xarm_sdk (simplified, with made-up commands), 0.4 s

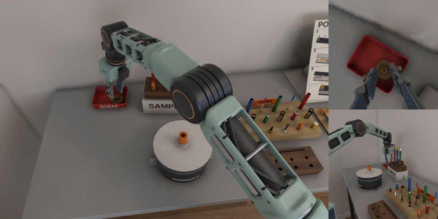R 771 -117 55, 27 1 -96, 0 -100 -1, 31. Base. Camera 183 225 695, 45 -47 -76, -73 -68 -2
arm.set_servo_cartesian([771.1, -117.2, 54.7, -179.6, -15.5, -0.2])
arm.set_gripper_position(194)
base.move(0.0, 0.0, 0.0)

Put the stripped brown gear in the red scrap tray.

arm.set_servo_cartesian([735.3, -111.5, 132.4, -179.5, -15.2, 0.2])
arm.set_gripper_position(430)
